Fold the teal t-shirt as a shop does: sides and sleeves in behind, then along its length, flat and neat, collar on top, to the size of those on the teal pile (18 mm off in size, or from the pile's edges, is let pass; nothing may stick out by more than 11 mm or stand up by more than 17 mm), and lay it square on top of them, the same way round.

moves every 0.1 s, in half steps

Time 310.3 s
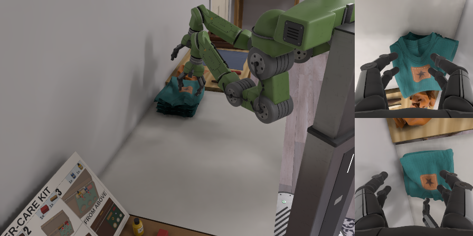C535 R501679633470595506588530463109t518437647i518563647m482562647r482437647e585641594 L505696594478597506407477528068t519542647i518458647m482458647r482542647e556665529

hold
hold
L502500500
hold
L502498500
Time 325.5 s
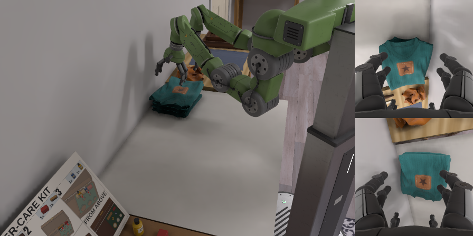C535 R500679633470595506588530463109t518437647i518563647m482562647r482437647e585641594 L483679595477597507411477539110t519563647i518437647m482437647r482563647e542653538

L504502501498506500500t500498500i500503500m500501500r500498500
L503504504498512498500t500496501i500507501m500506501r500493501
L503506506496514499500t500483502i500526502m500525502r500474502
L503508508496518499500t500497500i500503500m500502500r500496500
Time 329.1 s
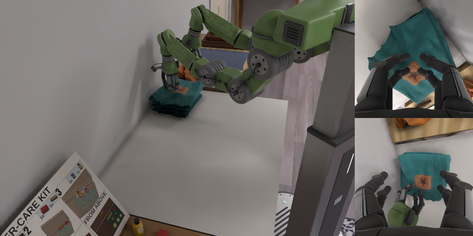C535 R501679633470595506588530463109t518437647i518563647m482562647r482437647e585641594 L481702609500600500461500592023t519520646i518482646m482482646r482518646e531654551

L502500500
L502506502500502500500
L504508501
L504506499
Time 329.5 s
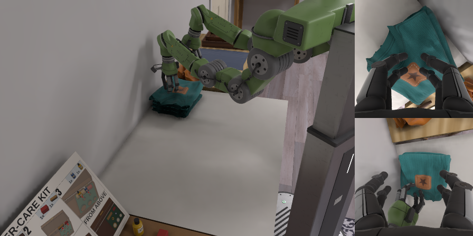C535 R500679633470595506588530463109t518437647i518563647m482562647r482437647e585641594 L481703609500600500462500592026t519521647i518480647m482479647r482521647e531655551

L504506497
L504508497
L504508497
L502506500
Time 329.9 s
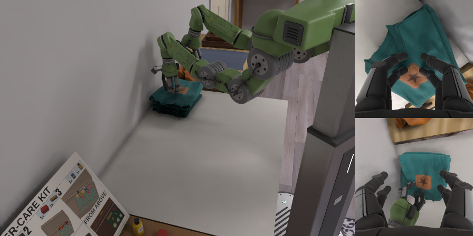C535 R500679633470595506588530463109t518437647i518563647m482562647r482437647e585641594 L481705609500600500462500592026t519521647i518480647m482479647r482521647e531656551

L502506500
L504506499
L504508497
L504508497
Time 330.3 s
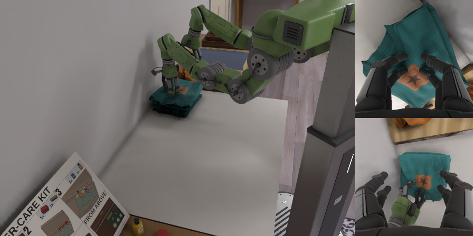C535 R500679633470595506588530463109t518437647i518563647m482562647r482437647e585641594 L481707609500600500462500592026t519521647i518480647m482479647r482521647e531657551

L504506499
L502506500
L502506500
L504508497
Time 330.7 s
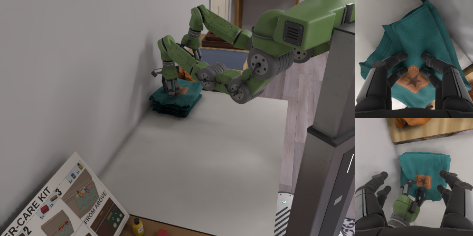C535 R501679633470595506588530463109t518437647i518563647m482562647r482437647e585641594 L481709609500600500462500592026t519521647i518480647m482479646r482521647e531657551

L504510497
L504512497
L504498499m500501500
hold
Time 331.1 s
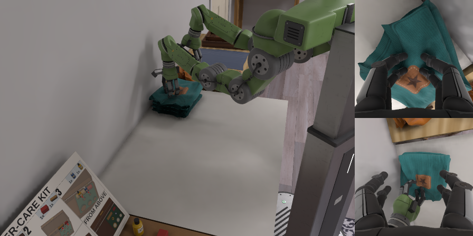C535 R501679633469595506588530463109t518437647i518563647m482562647r482437647e585641594 L481709609500600500462500592026t519521647i518479647m482479646r482520646e531658551

hold
Lr500501500
L504500497
hold
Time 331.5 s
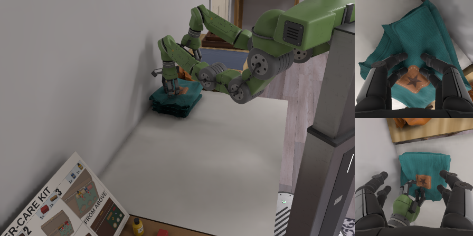C535 R501679633470595506588530463109t518437647i518563647m482562647r482437647e585641594 L481709609500600500462500592026t519521647i518479647m482479646r482521646e531658551

L504496497r500502501
L504490497m500500501
L504484497
L502482498
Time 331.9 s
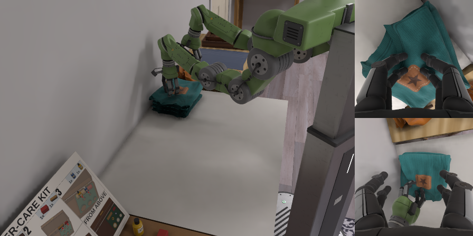C535 R500679633470595506588530463109t518437647i518563647m482562647r482437647e585641594 L481707609500600500462500592026t519521647i518479647m482479647r482522647e531657551

L504482497r500499500
L504480499m500500499
L504484499
L502488500500496500500
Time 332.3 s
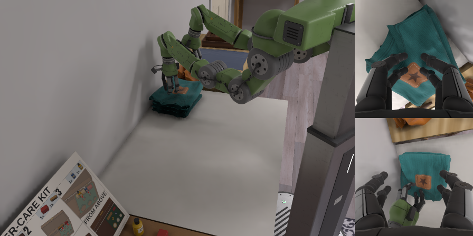C535 R501679633470595506588530463109t518437647i518563647m482562647r482437647e585641594 L481704609500600500462500592026t519521647i518479647m482479647r482521647e531655551

L502492498500490500500
L504492497500484500500
L504492499498478500500
L504492499498476500500
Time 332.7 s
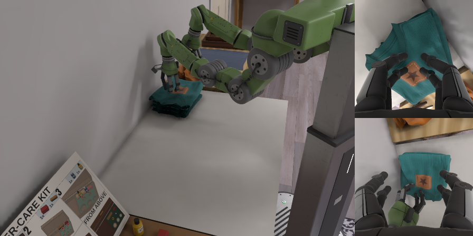C535 R500679633470595506588530463109t518437647i518563647m482562647r482437647e585641594 L481703609500600499451501587026t519521647i518479647m482479646r482521647e531654551

L504494499500476500500
L504496497500476502500
L502496498500476502500
L504496499500476500500
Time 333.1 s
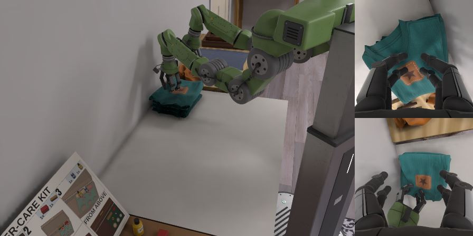C535 R500679633470595506588530463109t518437647i518563647m482562647r482437647e585641594 L481702609500600499436500577026t519521647i518479647m482479646r482521647e531653551

L502496500500478500500
L502496500500480500500
L504498497500480500500
L504498497500482500500
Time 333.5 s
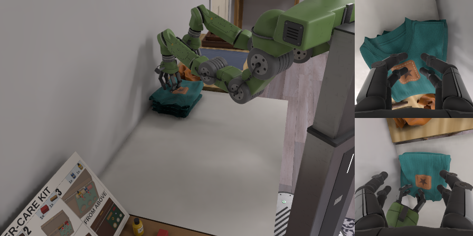C535 R500679633470595506588530463109t518437647i518563647m482562647r482437647e585641594 L481702609500600499424500565026t519521647i518479647m482479646r482521647e531651551

L504500499500482500500
L504498499500482500500
L504498499500484500500
L502500500500484502500
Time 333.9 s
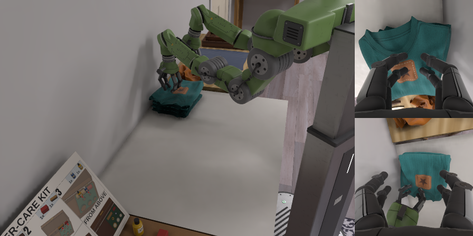C535 R500679633470595506588530463109t518437647i518563647m482562647r482437647e585641594 L481702609500600499416501555026t519521647i518479647m482479646r482521647e531651551

L502500498500484502500
L504500497500486500500
L504500499500486500500
L504500499500486500500
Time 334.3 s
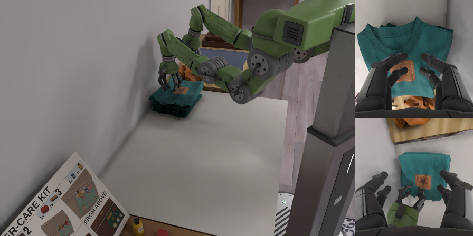C535 R500679633470595506588530463109t518437647i518563647m482562647r482437647e585641594 L481703609500600499411500545026t519521647i518479647m482479646r482521647e531650551

L504500499500490500500
L502500500500494500500
hold
L504498497
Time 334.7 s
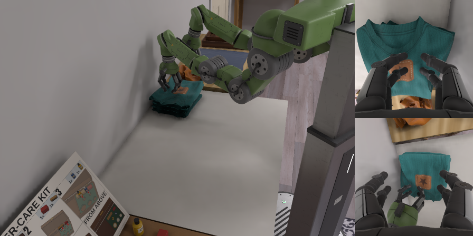C535 R500679633470595506588530463109t518437647i518563647m482562647r482437647e585641594 L481703609500600499408500540026t519521647i518479647m482479646r482521647e531650551

hold
hold
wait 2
L502500500
L502504500502502502500
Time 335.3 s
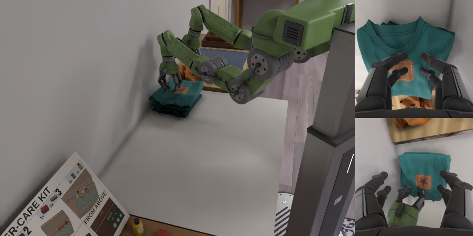C535 R500679633470595506588530463109t518437647i518563647m482562647r482437647e585641594 L481703609500600499408500540026t519521647i518479647m482479646r482521647e531650551

L502506500
L504506499
L504506499
L504508499
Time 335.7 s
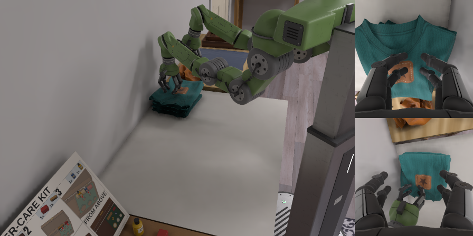C535 R500679633470595506588530463109t518437647i518563647m482562647r482437647e585641594 L481705609499600500409499541026t519521647i518479647m482479646r482521647e532652550

L504508499
L504508497
L502508498
L502506498
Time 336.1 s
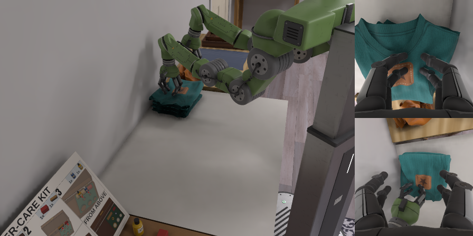C535 R500679633470595506588530463109t518437647i518563647m482562647r482437647e585641594 L481707609499600500409499541026t519521647i518479647m482479646r482521647e532653550

L504506499
L504508499
L504508499
L502508498
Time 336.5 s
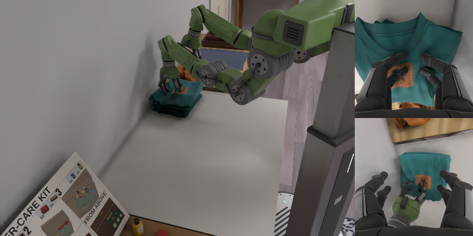C535 R501679633470595506588530463109t518437647i518563647m482562647r482437647e585641594 L481709609499600500409499541026t519521647i518479647m482479646r482521647e532654550

L504510497
L504512499m500500501
L502498500
hold
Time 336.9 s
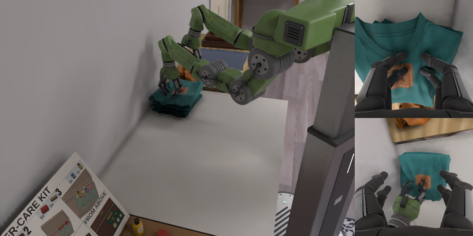C535 R501679633469595506588530463109t518437647i518563647m482562647r482437647e585641594 L481709609499600500409499541026t519521647i518479647m482479647r482521647e532654550

hold
Lr500501500
hold
hold
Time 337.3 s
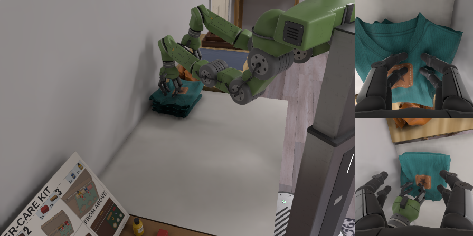C535 R501679633470595506588530463109t518437647i518563647m482562647r482437647e585641594 L481709609499600500409499541026t519521647i518479647m482479647r482521647e532654550

L504504497500500498500r500501500
L504504499500498498500i500501500m500501500
L502504500t500496499i500507498m500507498r500494499
Lt500491497i500513495m500514495r500487496
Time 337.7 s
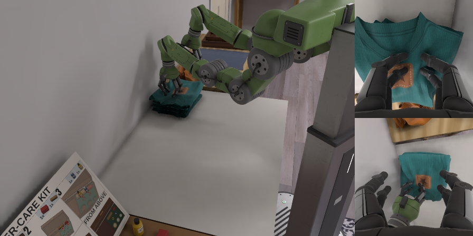C535 R501679633470595506588530463109t518437647i518563647m482562647r482437647e585641594 L481709609500600500408500540024t519521646i518480647m482480647r482520646e531654550

L500504500t500485494i500522491m500522491r500478492
L500502500t500480491i500527486m500528486r500472486
L500498500t500486494i500519491m500520491r500480490
Lt500490497i500513495m500515494r500484493
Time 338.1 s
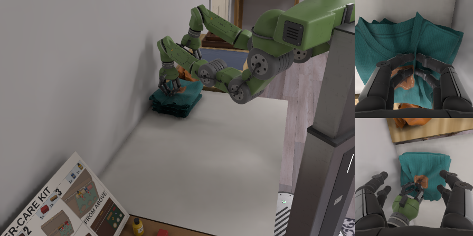C535 R500679633470595506588530463109t518437647i518563647m482562647r482437647e585641594 L480710610501600500408500540000t519510643i518494641m482493642r482509643e531653551

L500498500t500491497i500512495m500513494r500486494
L500498500t500489496i500515494m500516493r500482492
L500498500
L500500500t500488495i500517492m500518492r500481491
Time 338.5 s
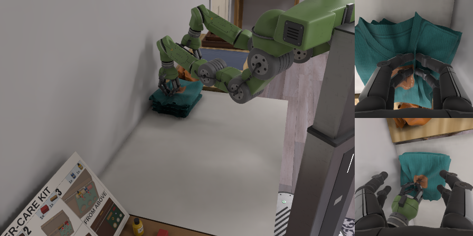C535 R501679633470595506588530463109t518437647i518563647m482562647r482437647e585641594 L480710610500600500408500540000t519510644i518493643m482493643r482509644e530653551

L500500500
L500498500t500485493i500521490m500522489r500477489
L500498500t500484492i500523488m500523487r500475487
L500500502t500480489i500527484m500528483r500471483
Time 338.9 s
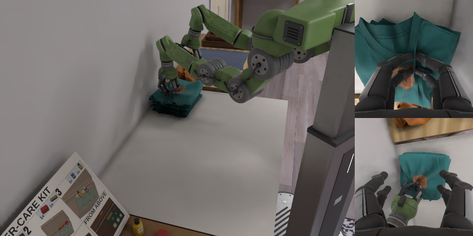C535 R501679633470595506588530463109t518437647i518563647m482562647r482437647e585641594 L479710610500600500408500540000t519510645i518494643m482493644r482509644e530653551

L498500502t499478488i500529482m500530481r500468481
Lt499475485i500534477m500535476r500464476
L500500500t500472482i500537473m500538472r500461472
Li500538472m500539471r500461471
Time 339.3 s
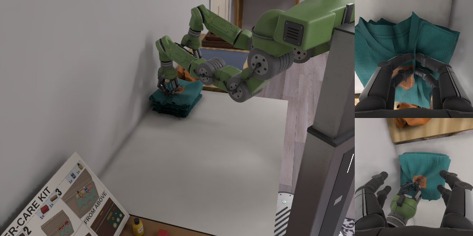C535 R501679633470595506588530463109t518437647i518563647m482562647r482437647e585641594 L479710610500600500408500540000t519509644i518493643m482493644r482509644e529652552

L500500500t500471481r500460470
L498500500i500538471
hold
hold
hold
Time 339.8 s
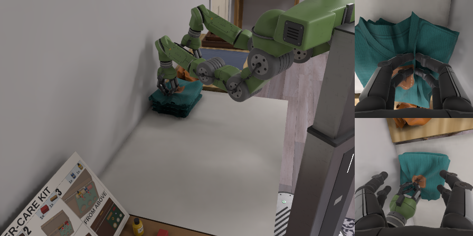C535 R501679633470595506588530463109t518437647i518563647m482562647r482437647e585641594 L478710611500600500408500540000t519509644i518493643m482493644r482509644e529652552

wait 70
L502498500
L500498500500502502500t499474484i500535475m500536475r500463474
Lt499477486i500532479m500532479r500467478
L500498500500500502500t500481490i500527484m500528484r500471483
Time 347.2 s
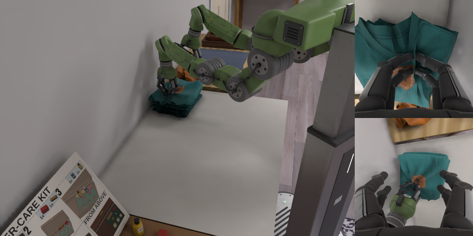C535 R501679633470595506588530463109t518437647i518563647m482562647r482437647e585641594 L478710611500600500409500541000t519509645i518493643m482493644r482509644e529652552

L500498500t500485493i500521489m500522489r500477488
L500500500t500487494i500518491m500519491r500480490
L498500500t500491496i500513494m500514494r500485493
Lt500499500i500501500m500502500r500497499
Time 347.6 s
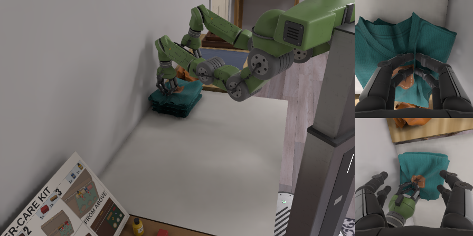C535 R501679633470595506588530463109t518437647i518563647m482562647r482437647e585641594 L477710611499600500409499540000t519510645i518493644m482493644r482509645e529652552

L500500500500500502500t500505501i500493502m500493502r500505501
L500498500t499506502i500491503m500491503r500507502
L500500500t499508501i500489503m500490502r500509502
L500500500i500491502m500491502r500509502
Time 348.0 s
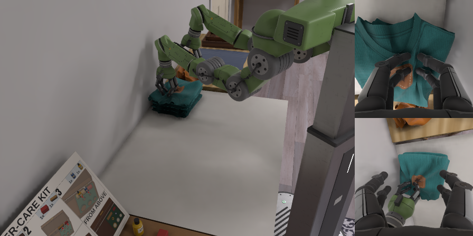C535 R501679633470595506588530463109t518437647i518563647m482562647r482437647e585641594 L476709611499600501409498541014t518515646i518485646m482486646r482514646e529652552

L500500500t500507501i500491501m500491501r500510502
Lt500507501i500492501m500491501r500510502
L500502500t500507501i500493501m500491501r500509501
L500502502t500507501i500494501m500491501r500509501
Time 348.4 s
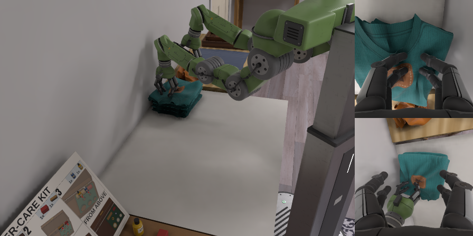C535 R501679633470595506588530463109t518437647i518563647m482562647r482437647e585641594 L476709612498600501409498541028t518522647i518478647m482479647r482521647e528651553

L500502500
L502502500t501505500i500495500m500493500r500507500
L502502500
L502502500t501503500m500496500
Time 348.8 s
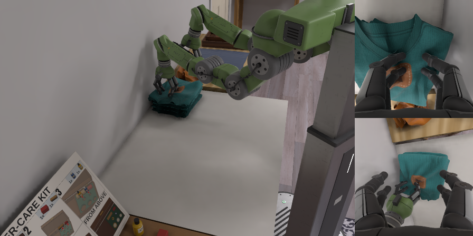C535 R501679633470595506588530463109t518437647i518563647m482562647r482437647e585641594 L475709612498600501409498541033t519524646i518475647m482475646r482525646e528651553

Lt500496499i500507498m500505499r500495499
Lt500486496i500521493m500520494r500480494
Lt499477491i500534485m500533486r500467486
Lt500476489i500534482m500534483r500466483
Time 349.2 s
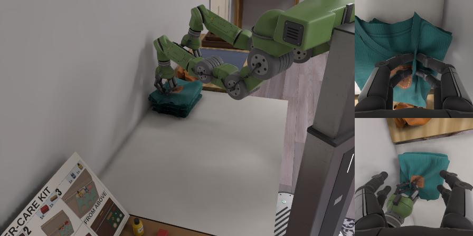C535 R500679633470595506588530463109t518437647i518563647m482562647r482437647e585641594 L475710612499600501409499541001t519510642i518494640m482491641r482509641e527651553

L502498500500500502500t500488496i500517493m500517493r500483493
Lt500494499i500508498m500509498r500491498
Lt500498501i500503501m500504500r500495500
L504498497t500499501i500501501m500502501r500498501
Lt500500501i500499502m500500501r500499501
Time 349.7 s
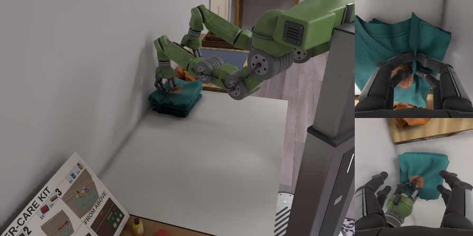C535 R501679633470595506588530463109t518437647i518563647m482562647r482437647e585641594 L475710612498600501409498541002t519511644i518493643m482491643r482509643e528651553

Lt500500501i500499502m500499501r500501501
Li500498502m500498501r500501501
Lt500501501m500498501r500502501
Li500498501m500498502
hold
Lr500502501
Lm500498501
L504500499500500498500t500502501i500498501r500502501
L502498500499500496500t500504501i500495501m500495501r500505501
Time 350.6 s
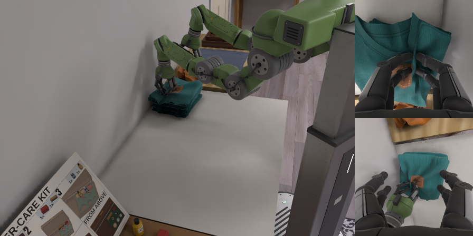C535 R501679633470595506588530463109t518437647i518563647m482562647r482437647e585641594 L475710612498600501409498540005t519511645i518490645m482489645r482511645e528651553

L502498500497498496500t500507501i500492501m500492501r500507501
Lt500509501i500490501m500491501r500509501
L502498500500500500500t500507501i500493501r500507502
L500500498t500509501i500493501m500491501r500510502
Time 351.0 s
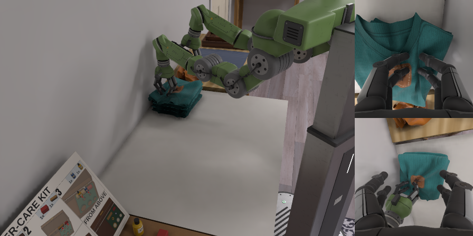C535 R501679633470595506588530463109t518437647i518563647m482562647r482437647e585641594 L475709612500600500408500540021t519519646i518482646m482482646r482517646e526649554

Lt500508500i500495500m500492501r500510501
L500500500i500495500m500492501r500509501
Li500496500r500507501
Lt499503501r500506501
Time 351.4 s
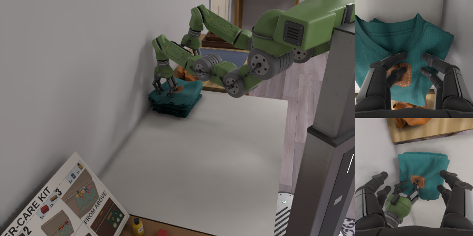C535 R501679633470595506588530463109t518437647i518563647m482562647r482437647e585641594 L474709612500600500408500540032t519524646i518477646m482476647r482524646e526649554

L502500500t500498500i500506499m500505499r500496499
Lt500491497i500516495m500516495r500485495
Lt500484495i500525491m500525491r500476491
L502500498
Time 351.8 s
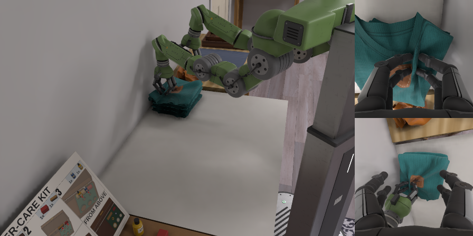C535 R500679633470595506588530463109t518437647i518563647m482562647r482437647e585641594 L474710612500600500408500540004t518514643i518494641m482491642r482509641e526649555

Lt500493499i500508498m500508498r500492498
Lt500499501i500500502m500502501r500497501
Lt500500502i500497503m500500502r500500502
Lt500501502i500497503m500499502r500501502
Li500497502
Lm500499501r500501501
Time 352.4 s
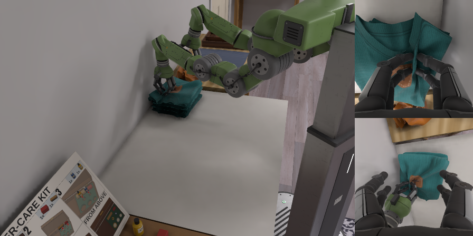C535 R501679633470595506588530463109t518437647i518563647m482562647r482437647e585641594 L474709612500600500408500540006t518513645i518491645m482490645r482510645e526649554

L504498497i500498501m500499501r500501501
Lr500502501
Lt500501501i500498501m500498501r500502501
hold
Lr500502501
L504498497i500499501
L506496497r500501501
L506494497m500499501
L508494497
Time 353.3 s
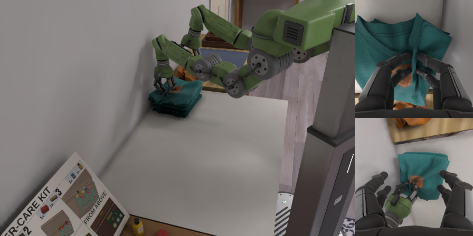C535 R500679633470595506588530463109t518437647i518563647m482562647r482437647e585641594 L474709612500600500408500540009t518514646i518489646m482488646r482512646e526649554

L508494497
L508496497
L508496497
L508494497
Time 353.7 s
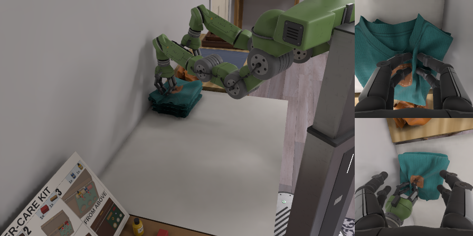C535 R500679633470595506588530463109t518437647i518563647m482562647r482437647e585641594 L475708611500600500408500540009t518514646i518489646m482488646r482512646e527649554

L508496497
L508498497
L508498497
hold
